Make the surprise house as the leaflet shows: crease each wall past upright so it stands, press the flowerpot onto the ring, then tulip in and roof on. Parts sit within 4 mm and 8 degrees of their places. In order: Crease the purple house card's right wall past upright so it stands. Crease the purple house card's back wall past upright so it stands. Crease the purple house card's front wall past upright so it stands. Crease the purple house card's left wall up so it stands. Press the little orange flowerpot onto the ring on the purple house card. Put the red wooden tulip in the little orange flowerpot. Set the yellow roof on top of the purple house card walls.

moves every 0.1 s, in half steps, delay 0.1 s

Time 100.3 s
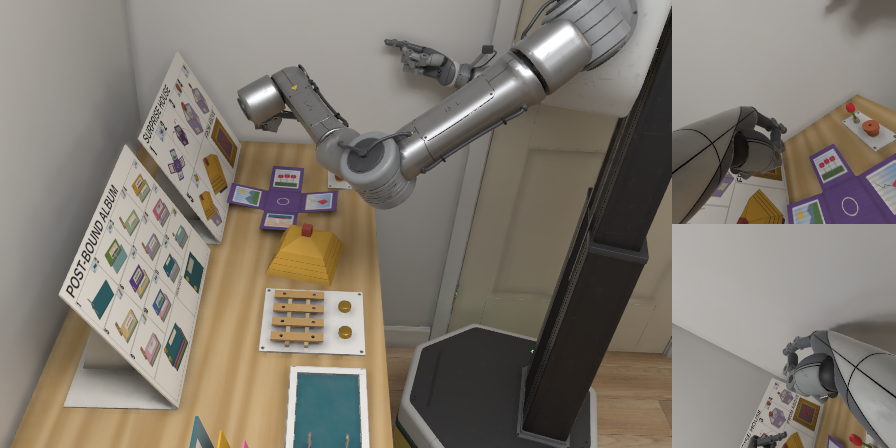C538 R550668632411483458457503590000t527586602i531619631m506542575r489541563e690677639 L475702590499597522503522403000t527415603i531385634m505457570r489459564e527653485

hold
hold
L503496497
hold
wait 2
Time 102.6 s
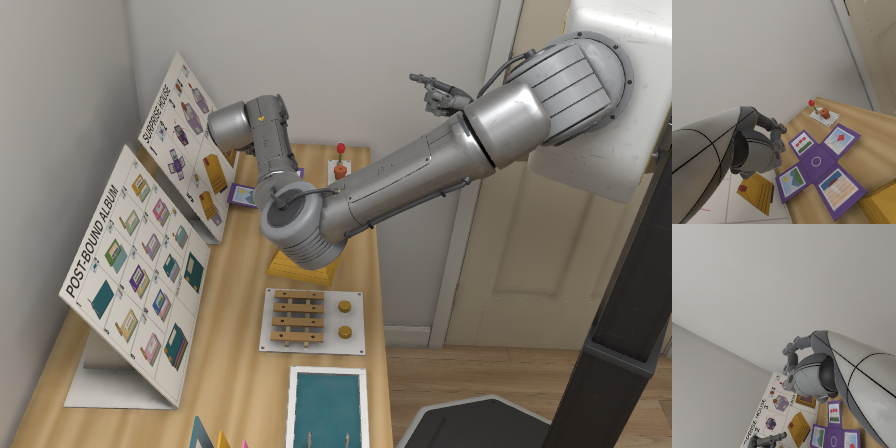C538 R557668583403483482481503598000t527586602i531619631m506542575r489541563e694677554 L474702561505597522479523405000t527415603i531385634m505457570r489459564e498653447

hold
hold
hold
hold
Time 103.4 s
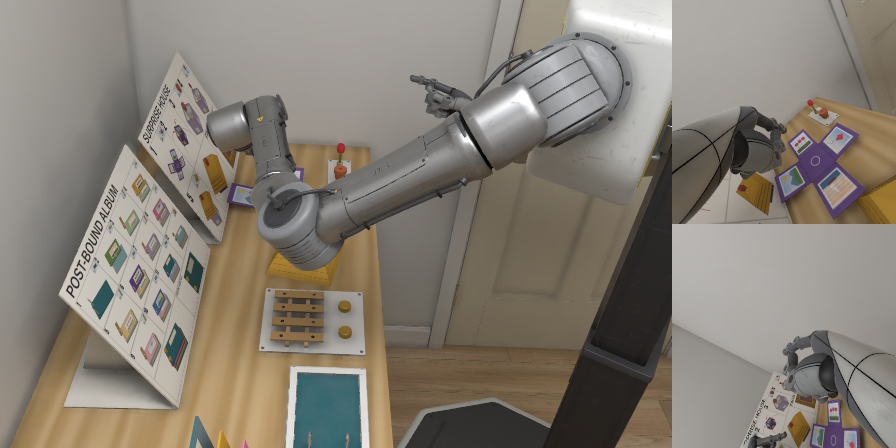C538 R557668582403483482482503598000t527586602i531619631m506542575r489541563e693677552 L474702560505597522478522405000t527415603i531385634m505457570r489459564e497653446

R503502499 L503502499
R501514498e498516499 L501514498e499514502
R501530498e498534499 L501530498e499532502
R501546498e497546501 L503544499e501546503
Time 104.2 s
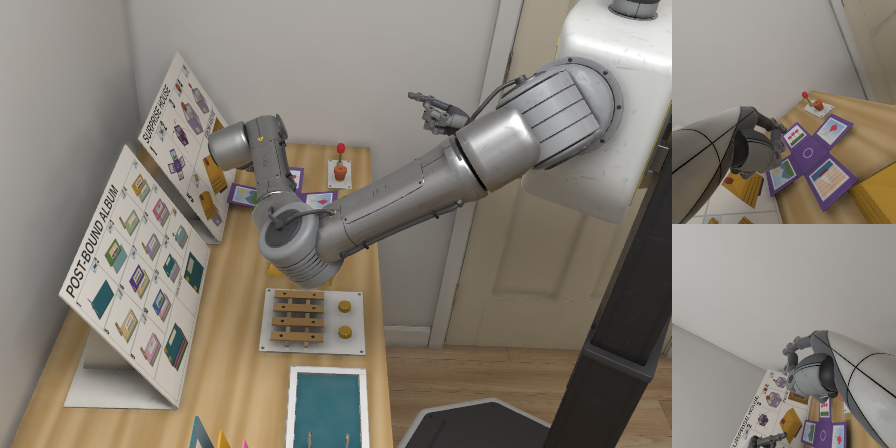C538 R557679582403483482482503598000t527586602i531619631m506542575r489541563e694686554 L474714561505597522478522405000t527415603i531385634m505457570r489459564e498663446

R501526498e497546490 L501526498e497536501
R501512498e497528490 L503510499
hold
hold
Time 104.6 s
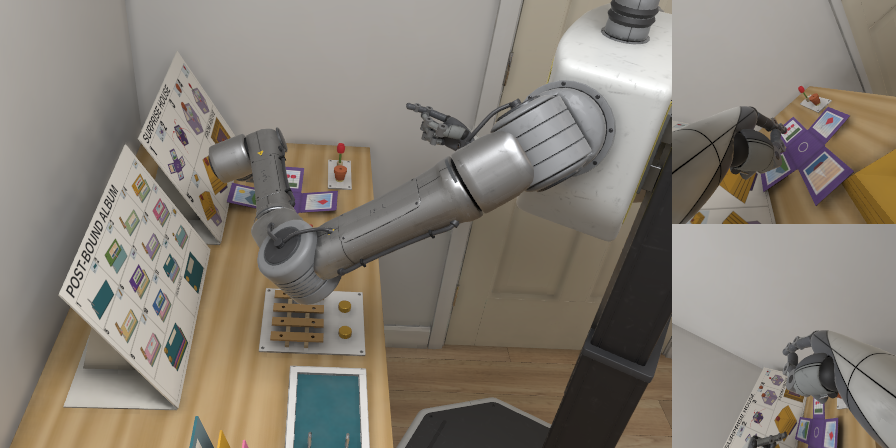C538 R557685582403483482482503598000t527586602i531619631m506542575r489541563e693694552 L474720561505597522478522405000t527415603i531385634m505457570r489459564e497670446

hold
hold
hold
R501496503497500503500
R500490511489500507500
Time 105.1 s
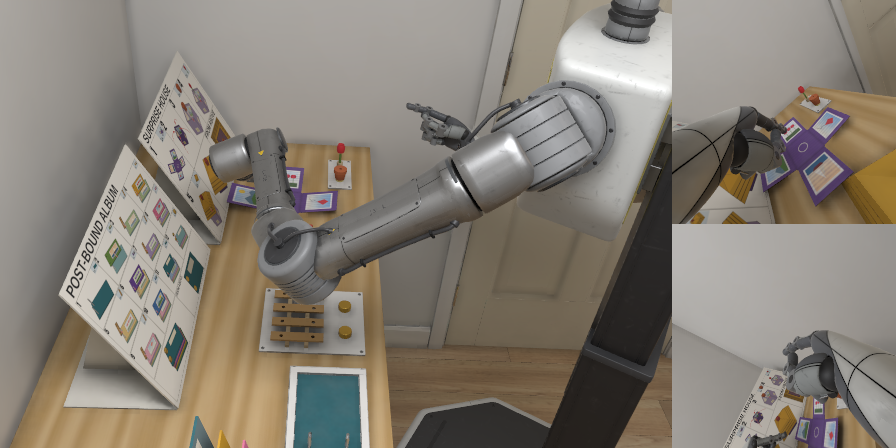C538 R557685582403483482482503598000t527586602i531619631m506542575r489541563e693694552 L474719561505597522478522405000t527415603i531385634m505457570r489459564e497670446

R497484520478500513500
R495476532467500520500e481508519
R493470544456500527500e475510527
R491468554445500534500e470512530
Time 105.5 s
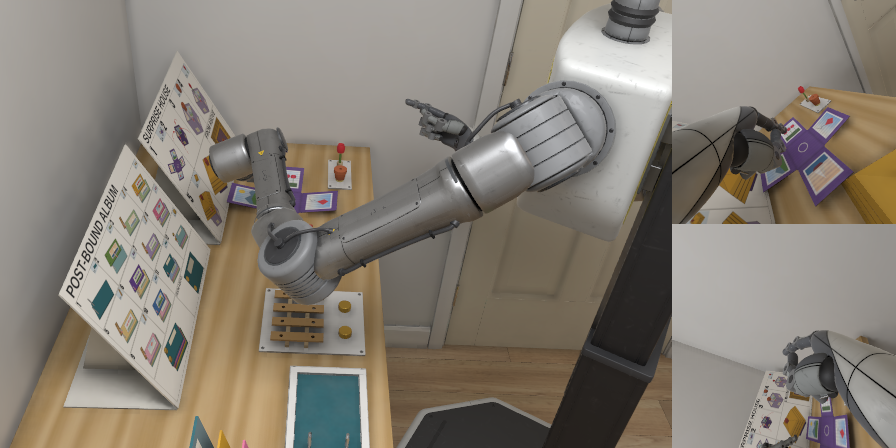C538 R556682587405472485481515597000t527586602i531619631m506542575r489541563e691695555 L474719561505597522478522405000t527415603i531385634m505457570r489459564e497670446

R489470566435500538500e463516531
R489474579426500541500e460516535
R487478589417500547500e454514539 L501498498
R484488596408502550500e448514543
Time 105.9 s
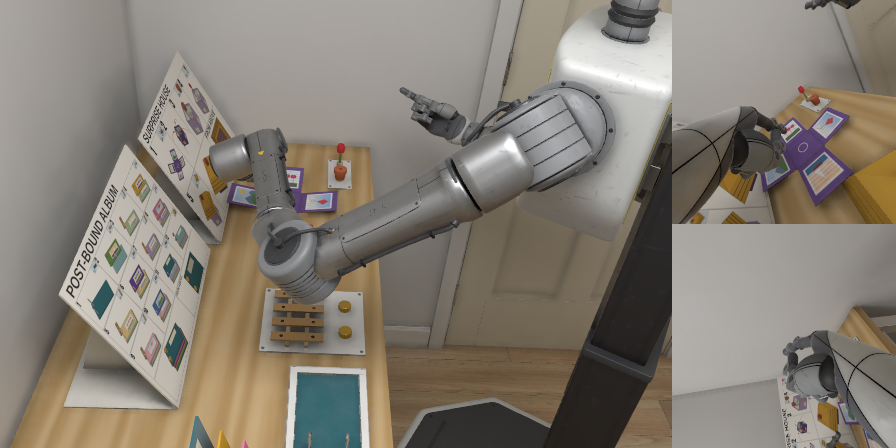C538 R554675601416446503471549582000t527586601i531619631m506542575r489541563e685697563 L474719561505597522478522405000t527415603i531385634m505457570r489459564e497670446

R479500601401502551500e443512546
R474516603396502554500e439510550
R467528599391504554500e437504556
R459540590386504552500e433500561
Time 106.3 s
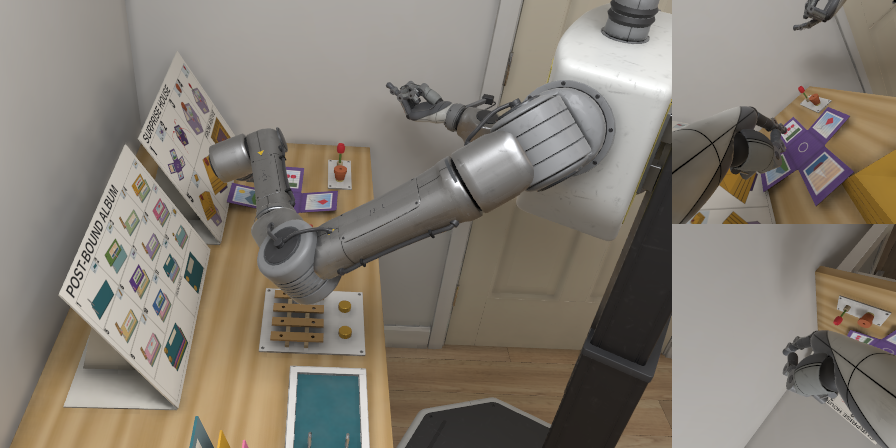C538 R551674624440435546446576537000t527586601i531619631m506542575r489541563e675699573 L474719561505597522478522405000t527415603i531385634m505457570r489459564e497670446

R451552578382506549500e433496563
R444560561381508547500e432492565
R438564542381510542500e431486567
R432564522382510538500e432480565
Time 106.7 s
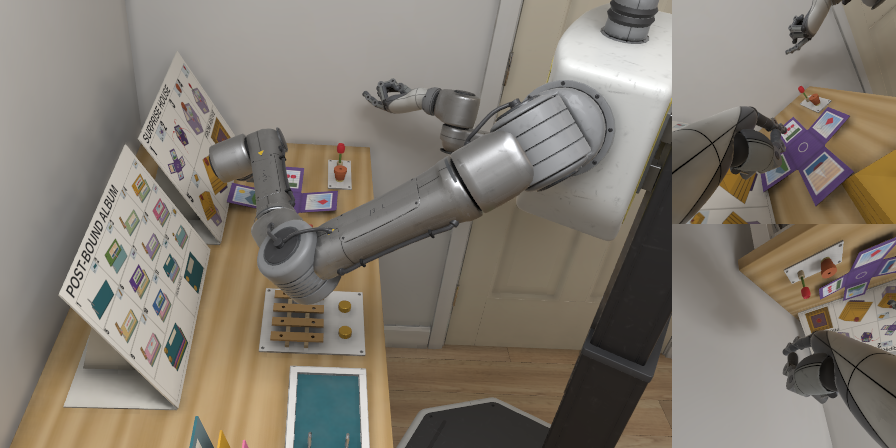C538 R542686642461473588420558482000t527586601i531619631m506542575r489541563e662699584 L474719561505597522478522405000t527415603i531385634m505457570r489459564e497670446

R431560503384512533500e433476563
R431552484387512525500e436474560
R435542468391512518500e439472557
R439530457399512515500e443470552
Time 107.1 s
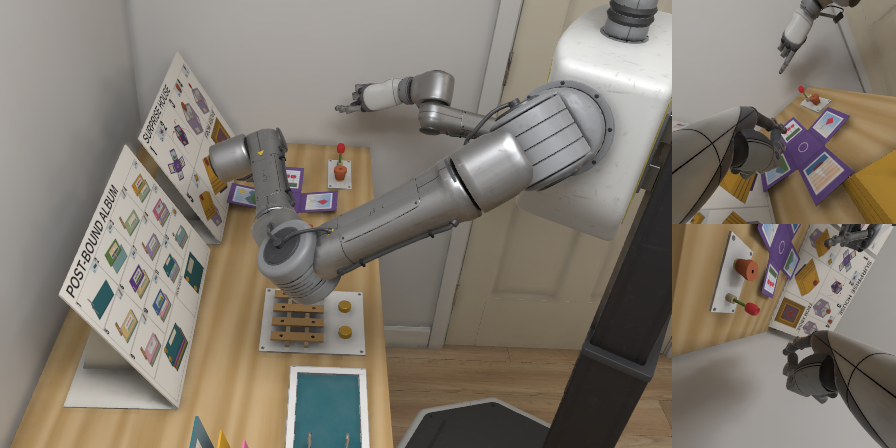C538 R528702644468539586408510461000t527586601i531619631m506542575r489541563e649695595 L474719561505597522478522405000t527415603i531385634m505457570r489459564e497670446

R446520449406514509500e447468547
R454510445414512503500e451470542
R459502443423510500500e455470537
R466496445433510497500e461474533
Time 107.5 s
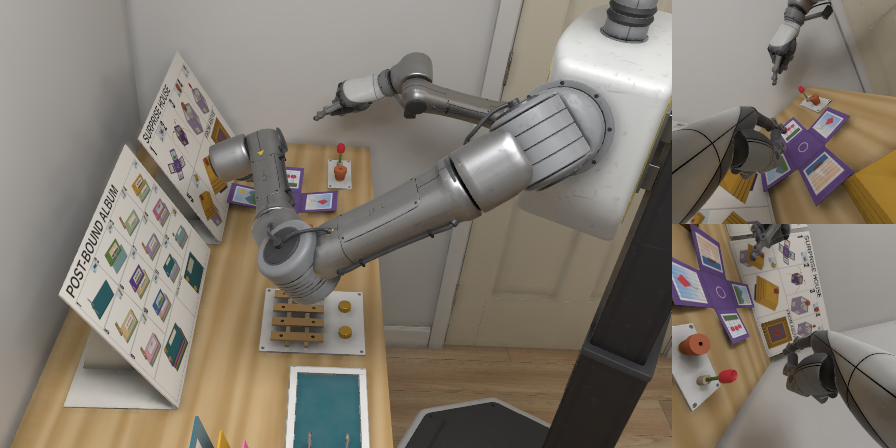C538 R516709633470583547405480474000t527586601i531619631m506542575r489541563e639690604 L474719561505597522478522405000t527415603i531385634m505457570r489459564e497670446

R475490451442508496500e465476528
R481488459453506496500e471480521
R484488467463504495500e475482517
R490490475474504497500e481486512
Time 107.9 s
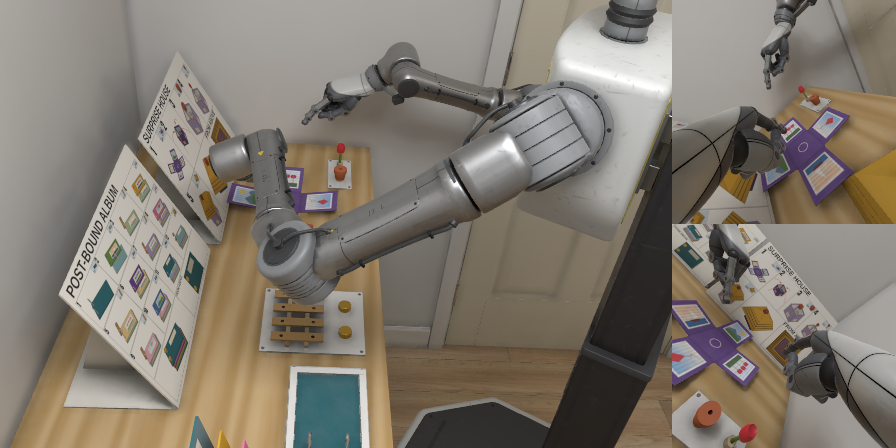C538 R510708622474596511404475490000t527586601i531619631m506542575r489541563e632685609 L474719561505597522478522405000t527415603i531385634m505457570r489459564e497670446

R495492483484502498500
hold
R501498496498500499500
R503498499
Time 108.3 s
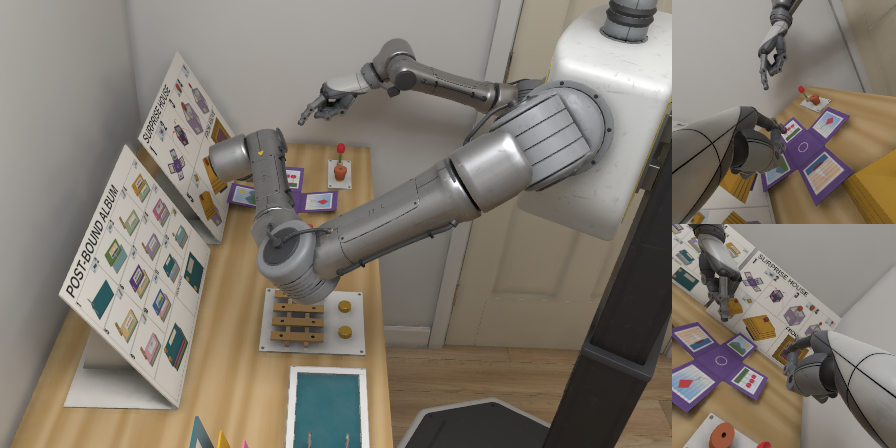C538 R509707618476597499403476495000t527586601i531619631m506542575r489541563e630683611 L474719561505597522478522405000t527415603i531385634m505457570r489459564e497670446

hold
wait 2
R501496496
hold
hold
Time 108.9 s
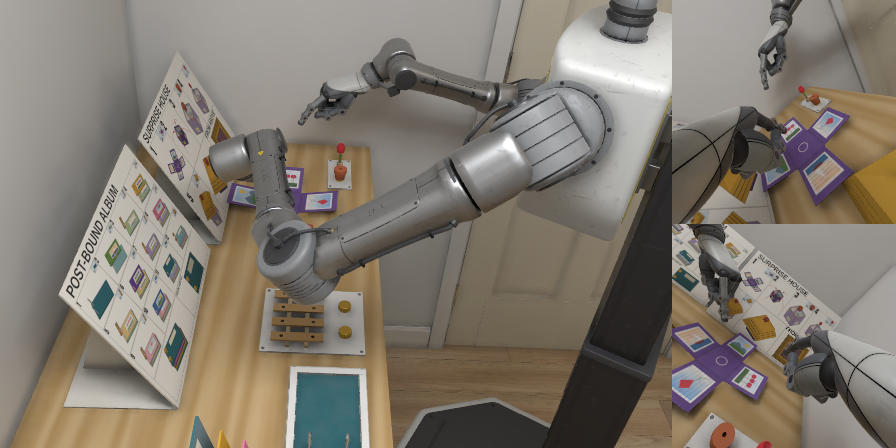C538 R509707618476597498403476495000t527586601i531619631m506542575r489541563e630683611 L474719561505597522478522405000t527415603i531385634m505457570r489459564e497670446

hold
R486524514 L500520500
R470552530 L497542501
R461578539 L497556503
R461590539 L497556503
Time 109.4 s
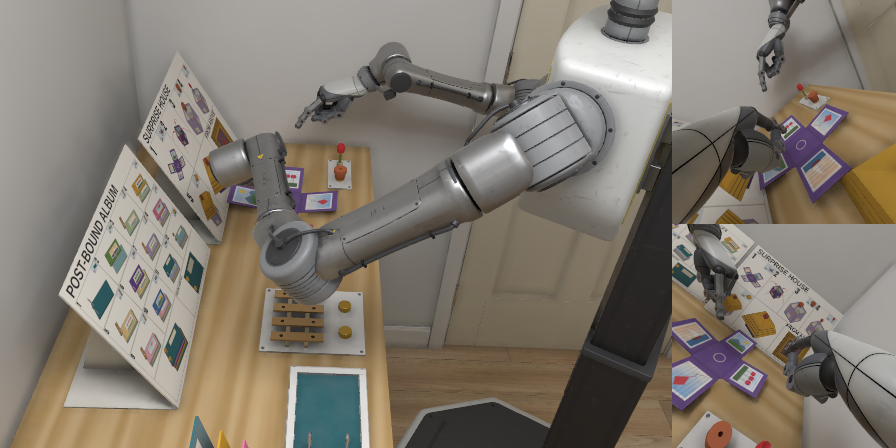C538 R506712620476597498403476495000t527586601i531619631m506542575r489541563e627683611 L474724561505597522478522405000t527415603i531385634m505457570r489459564e498671447

R468596531 L499554502
R477592522 L502548501
R490576511 L501540496
R497556503504502501500 L501532496
